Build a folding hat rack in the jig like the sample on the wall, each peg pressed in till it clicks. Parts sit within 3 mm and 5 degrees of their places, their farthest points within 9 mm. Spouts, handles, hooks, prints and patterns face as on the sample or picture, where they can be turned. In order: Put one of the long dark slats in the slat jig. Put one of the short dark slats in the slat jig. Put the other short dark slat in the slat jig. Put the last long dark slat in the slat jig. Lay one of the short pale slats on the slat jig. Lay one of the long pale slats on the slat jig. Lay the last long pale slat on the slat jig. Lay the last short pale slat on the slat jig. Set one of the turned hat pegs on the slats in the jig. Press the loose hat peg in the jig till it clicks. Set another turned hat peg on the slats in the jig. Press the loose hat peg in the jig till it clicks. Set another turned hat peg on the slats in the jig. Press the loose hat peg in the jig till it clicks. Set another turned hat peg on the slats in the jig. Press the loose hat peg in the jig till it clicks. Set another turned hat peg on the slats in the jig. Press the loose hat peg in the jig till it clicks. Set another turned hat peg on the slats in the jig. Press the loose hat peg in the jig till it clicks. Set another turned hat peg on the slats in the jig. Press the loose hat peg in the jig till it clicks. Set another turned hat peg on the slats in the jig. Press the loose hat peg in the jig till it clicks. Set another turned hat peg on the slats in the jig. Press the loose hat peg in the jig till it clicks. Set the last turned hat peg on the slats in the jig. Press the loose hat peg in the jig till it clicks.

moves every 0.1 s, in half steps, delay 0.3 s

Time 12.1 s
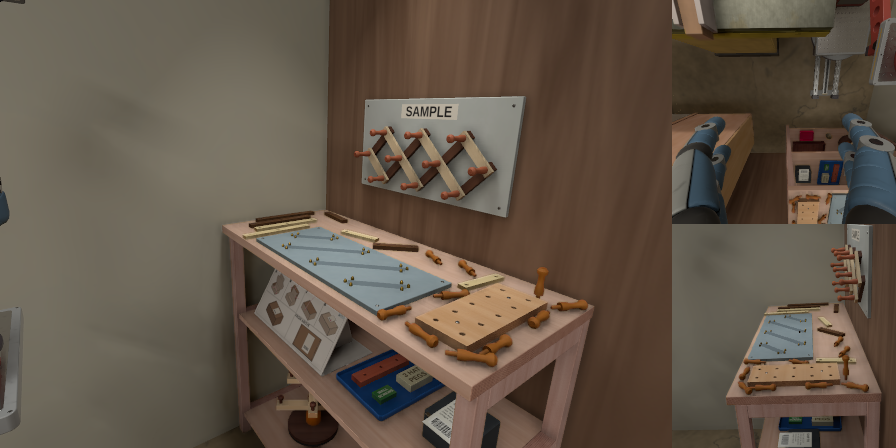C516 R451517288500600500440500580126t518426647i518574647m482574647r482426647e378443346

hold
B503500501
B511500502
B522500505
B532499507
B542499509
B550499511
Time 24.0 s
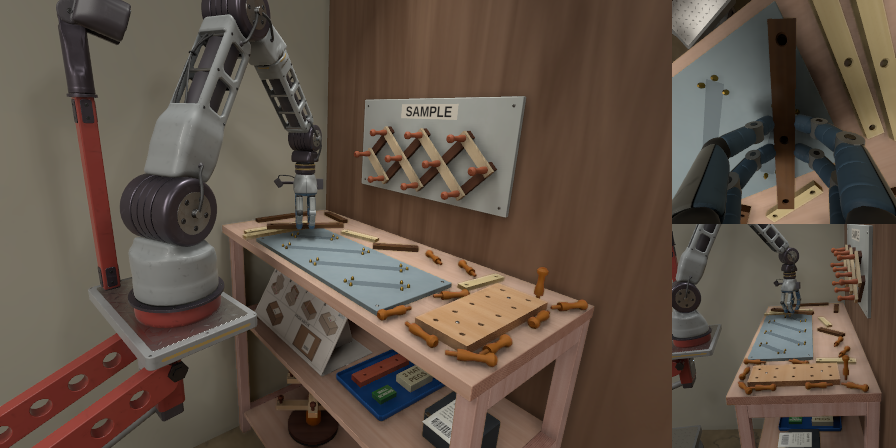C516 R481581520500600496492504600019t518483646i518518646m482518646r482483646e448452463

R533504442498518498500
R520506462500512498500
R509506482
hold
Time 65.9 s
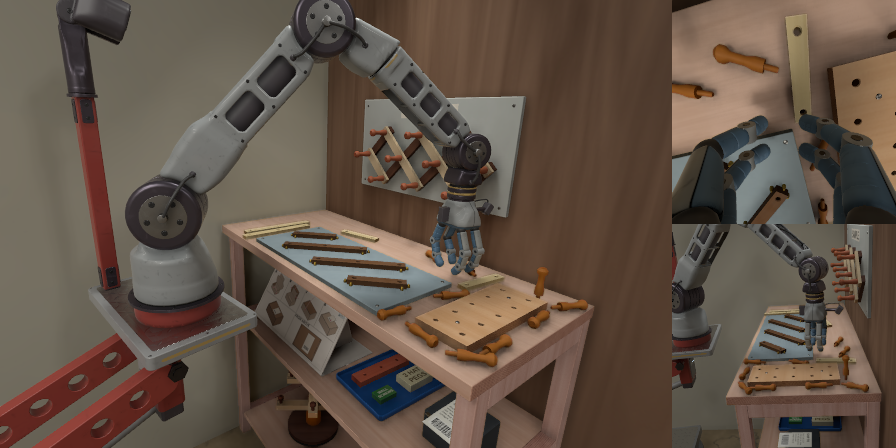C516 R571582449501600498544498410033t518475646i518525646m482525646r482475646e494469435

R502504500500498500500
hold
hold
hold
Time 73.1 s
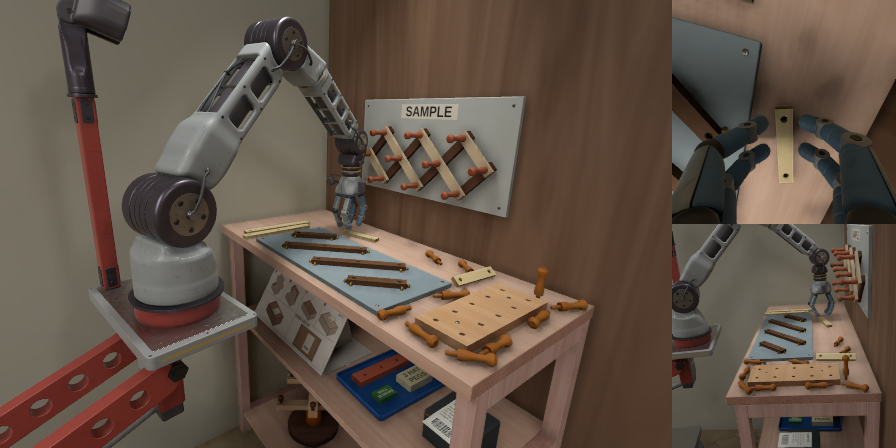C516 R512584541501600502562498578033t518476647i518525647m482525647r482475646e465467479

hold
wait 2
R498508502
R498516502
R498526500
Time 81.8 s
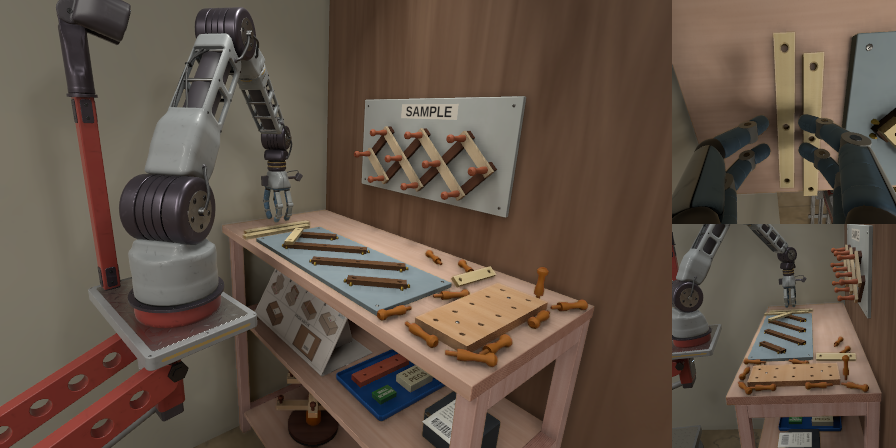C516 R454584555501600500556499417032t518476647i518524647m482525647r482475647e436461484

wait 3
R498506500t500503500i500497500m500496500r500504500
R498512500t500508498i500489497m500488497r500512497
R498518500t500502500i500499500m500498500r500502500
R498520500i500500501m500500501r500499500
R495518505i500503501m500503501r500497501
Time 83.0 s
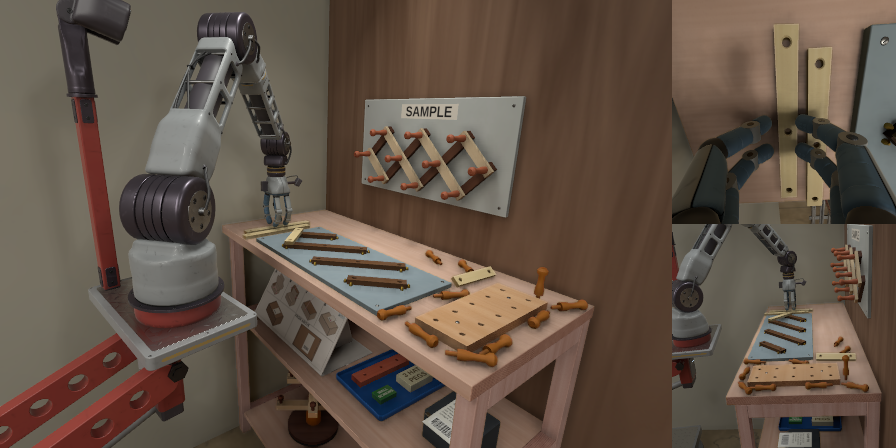C516 R453588555501600500556499417026t518479647i518521647m482521647r482479646e437463487

R498494502
R502486498
R503482495
R502488498
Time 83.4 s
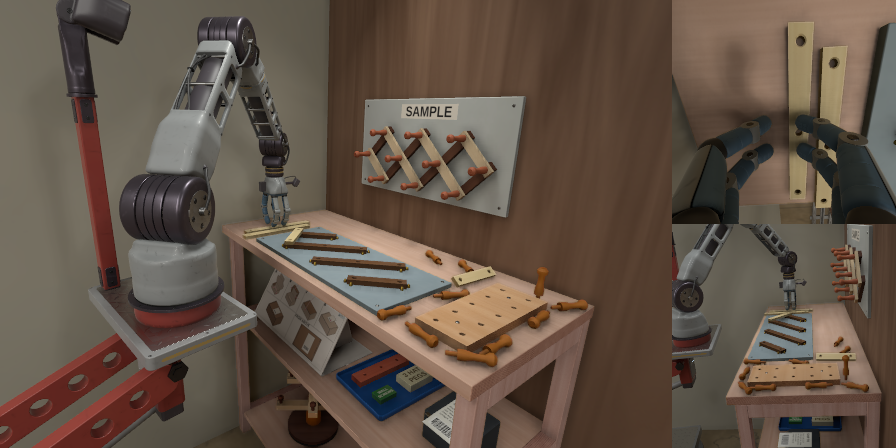C516 R451588558501600499556499417026t518479647i518521646m482522647r482479647e436464488

R502496498
hold
hold
hold
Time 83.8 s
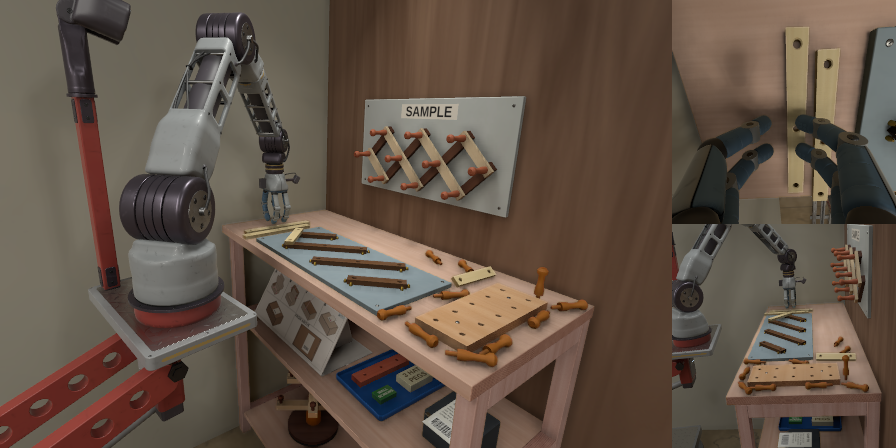C516 R451586557501600500556499417026t518479647i518521646m482521647r482479647e436463487

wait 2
R493500491t500498500i500502500m500502500r500498500
R487500482
R479502473
R477506467
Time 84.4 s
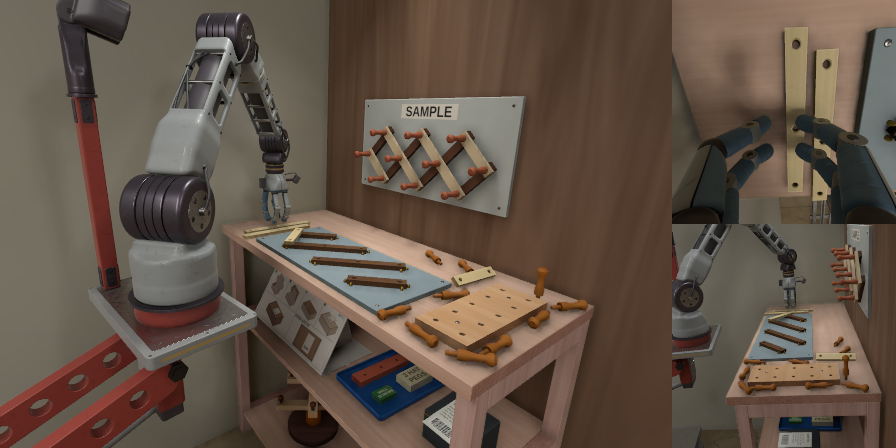C516 R451586556501600500556499417027t518478647i518521646m482521647r482479647e435463486

R477512469
R484518478
R492520489
R497518496
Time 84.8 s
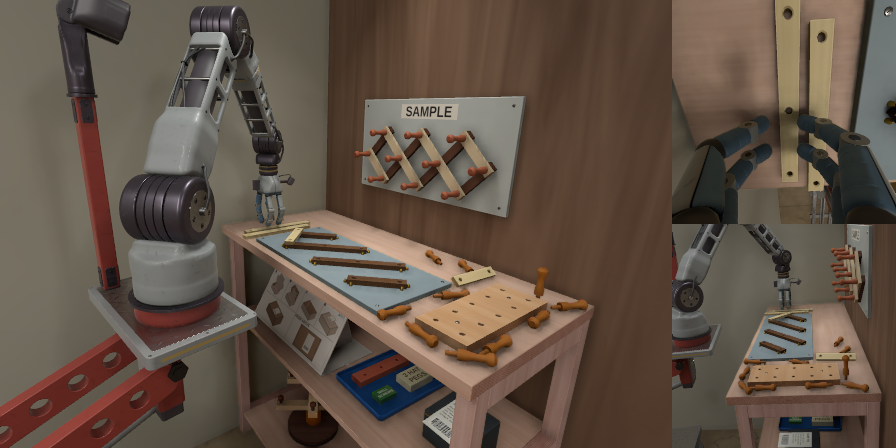C516 R446587550501600500556499417030t518477647i518523646m482523647r482477647e433460483

R500514500
R500510500
hold
Ri500502501
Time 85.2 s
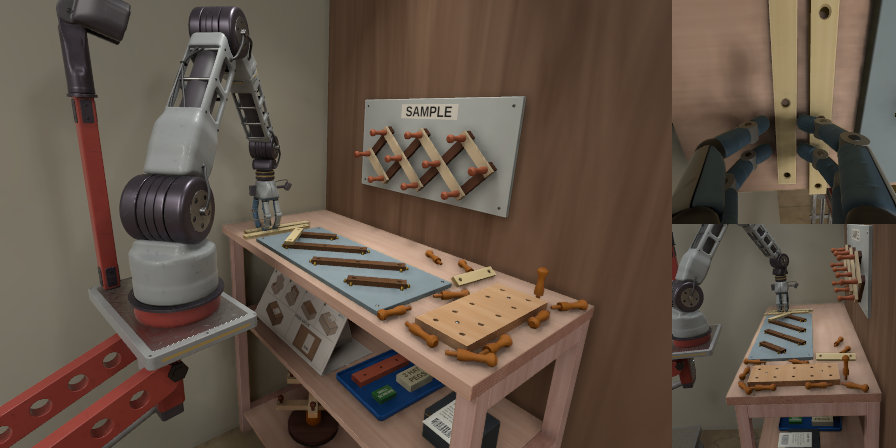C516 R445590549501600500556499417029t518477647i518522646m482523647r482477647e433460484

hold
hold
Rr500499500
Rt500503500i500497500m500497500r500503500
R500504500t500505500i500495500m500495500r500504500
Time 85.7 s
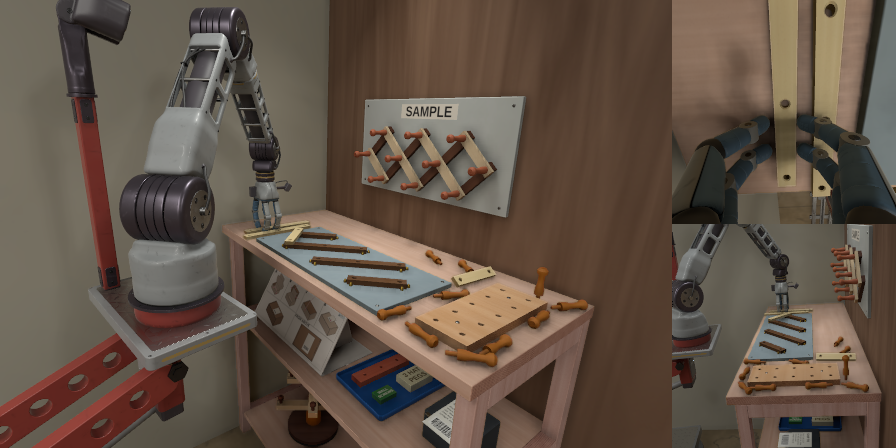C516 R445591549501600500556499417030t518477647i518523647m482523646r482478646e433461484

Rt500505500
Rt500506498i500491497m500492497r500508497
Rt500518493i500474489m500475489r500525490
R500504500t500525488i500465481m500466482r500534482
Rt500523489i500467483m500468484r500532484
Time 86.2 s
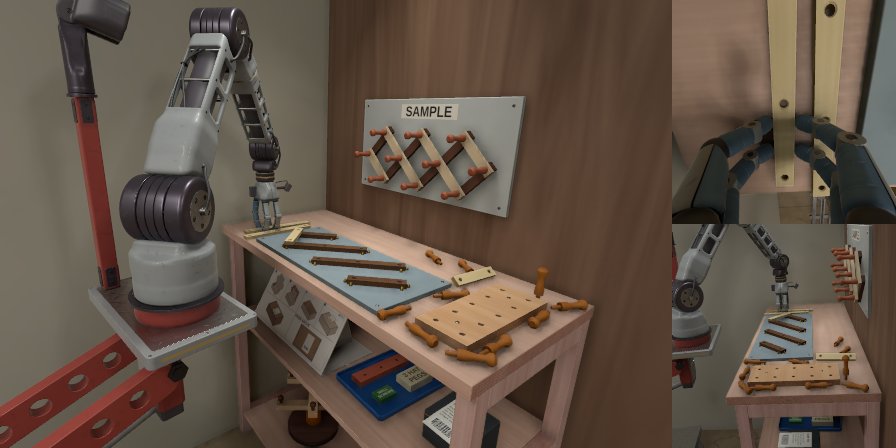C516 R445591549501600500556499417021t518482646i518519646m482519646r482481646e433461484

Ri500469484m500470485r500530485
R502498498t500520490i500471485m500471486r500529486
R502486498t500520491i500472486m500472487r500528487
R500476500500498500500t500519491m500473487r500527487
R500474502
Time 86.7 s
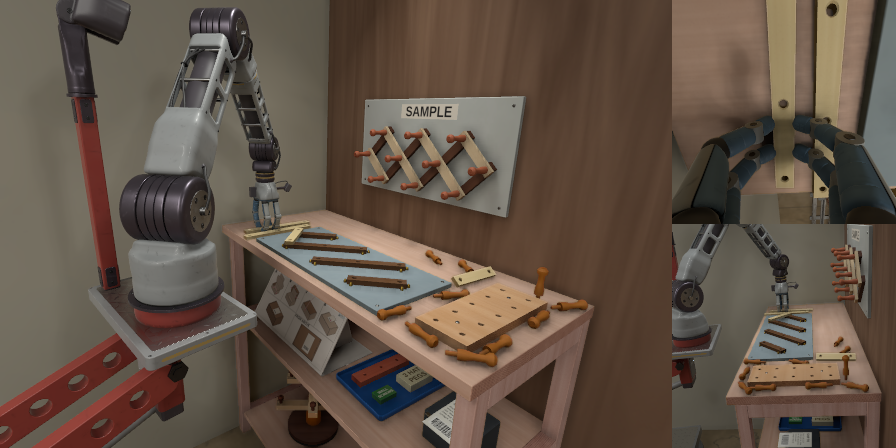C516 R445591549501600500556500417018t518483646i518517646m482517645r482483645e433461485

R500480500i500472487
R500490500
hold
hold
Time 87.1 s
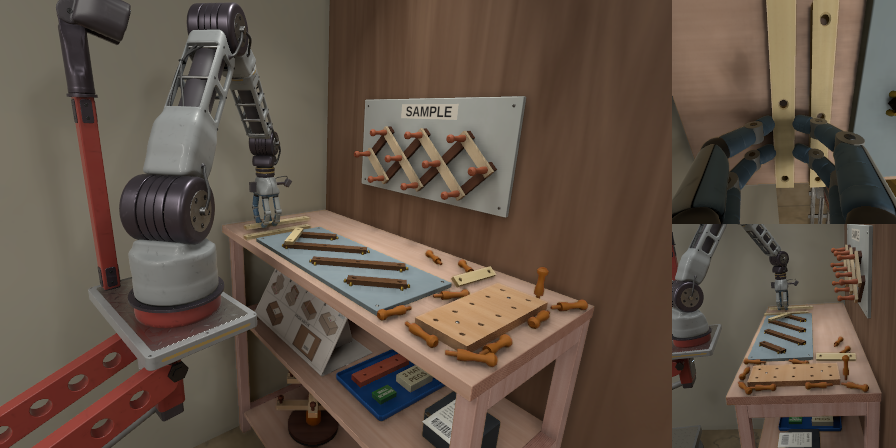C516 R445586549501600500557499418018t518483646i518517646m482517645r482483645e433459482

hold
R502492498
R505482493500498500500
R517476479500492500500
R532474460500484500500
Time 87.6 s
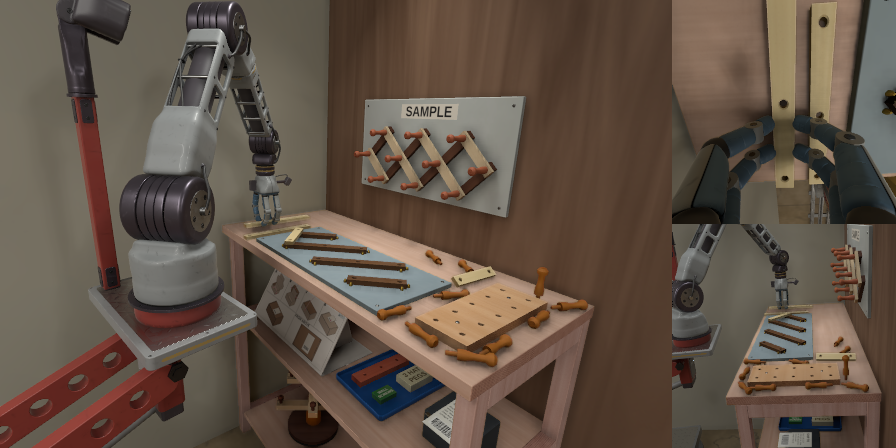C516 R445586549501600500557499418018t518483646i518517646m482517645r482483645e433459481

R551478437500476500500
R566486417498470500500
R576494405498464500500
R579496400500462500500
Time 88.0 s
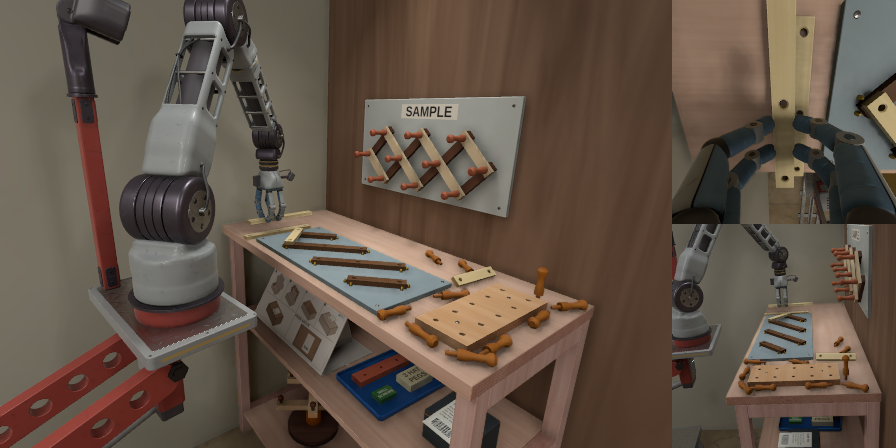C516 R452580540501600500566500425018t518483646i518517646m482517645r482483645e435454473

R581498398500460500500
R581498398500460500500
R581500398498460500500
R579500400498462498500t500519492m500474488r500527488
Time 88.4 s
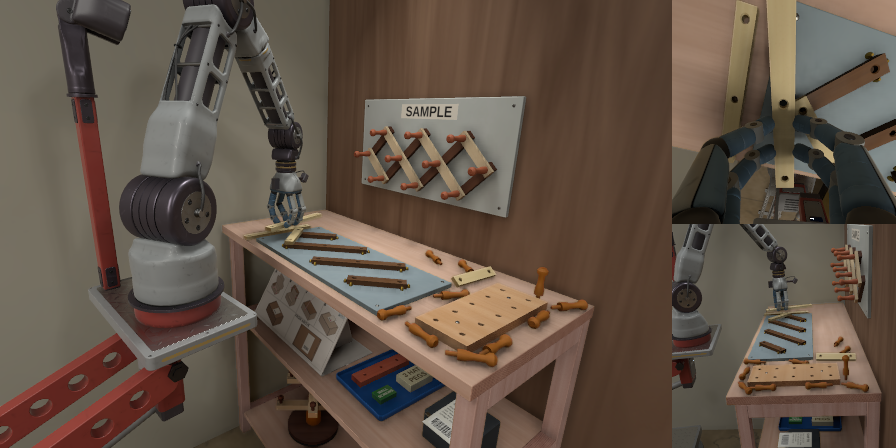C516 R468579518500600500584500446018t518483646i518517646m482517645r482483645e440448460

R572502407500464498500
R564504419500468498500
R547506442498476498500
R531508463498484500500t500518492i500474488m500475489r500525488
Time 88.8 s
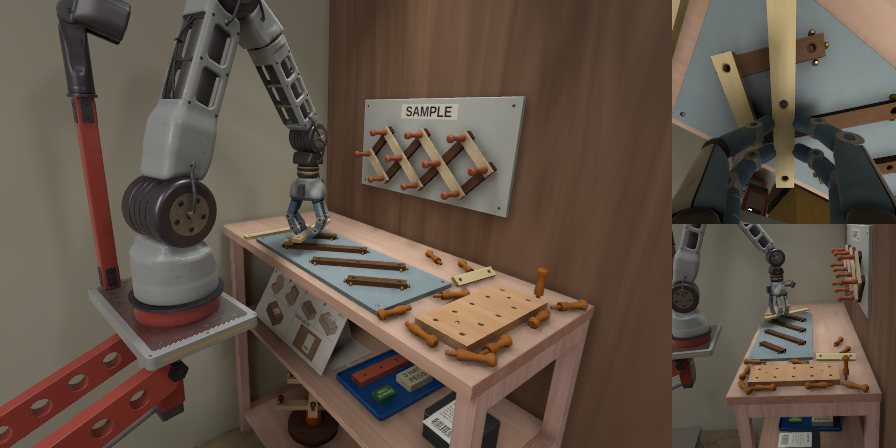C516 R485580496500600500596500472018t518483646i518517646m482517645r482483645e445446449

R516506483t500517492i500475488m500476489r500524489
R505504495t500517493i500475489m500477490
R500500500500500498500i500476489
hold
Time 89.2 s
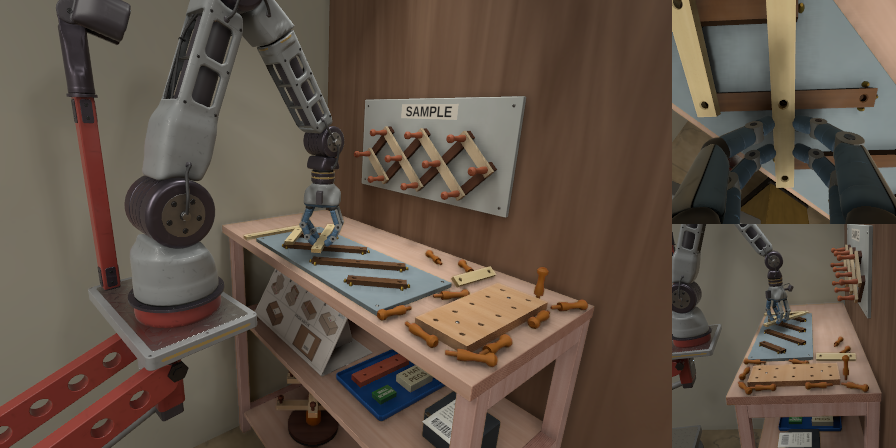C516 R492581487499600500599501485018t518483646i518517646m482517645r482483645e448446446

hold
hold
Rt500516493r500523490
hold
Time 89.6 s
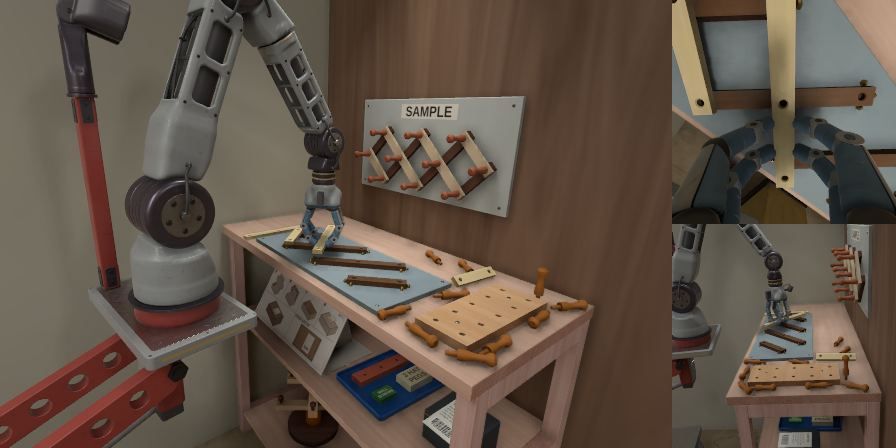C516 R492581487500600500599500485018t518483646i518517646m482517645r482483645e448446446

hold
R500506500
R500512500
R500516502
R500518502502498498500
R500516500
R500510498500500500500
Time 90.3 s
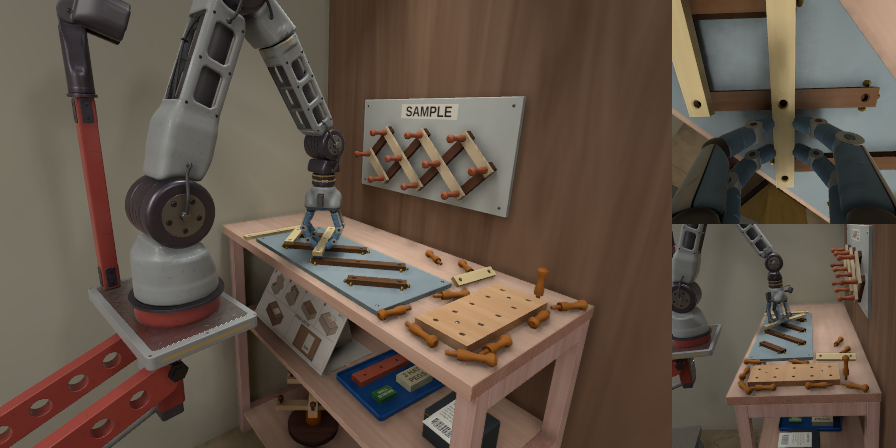C516 R492583487500600500599500485018t518483646i518517646m482517645r482483645e449447447

hold
hold
Rt500513495i500481493m500482494r500518493
Rt500504498i500493498m500494498r500506498
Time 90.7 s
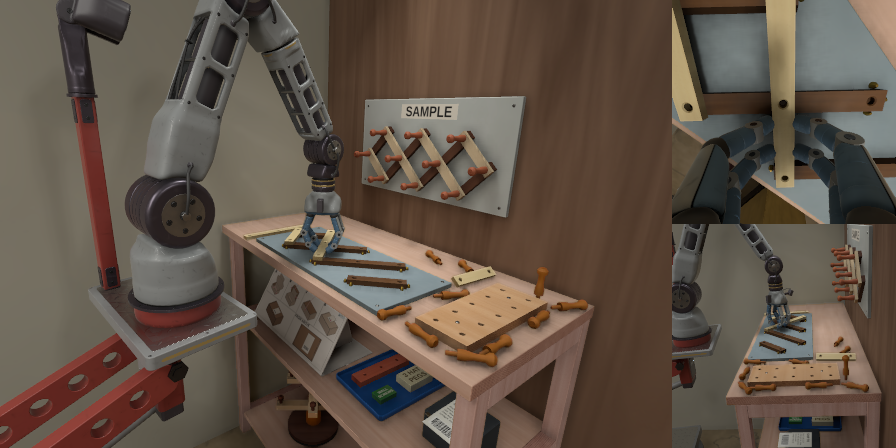C516 R492585487501600500599499485018t518483646i518517646m482517646r482483645e451447449

Rt500499500i500501500m500500499r500499500
R498502500m500500499
Rm500501500
Rt500499500i500500499r500499500
Rt500497500i500502500m500502500r500498500
Rt500496500i500504500m500503500r500496500
Ri500503500r500497500
Rt500498500i500503500m500503500
Rr500499500
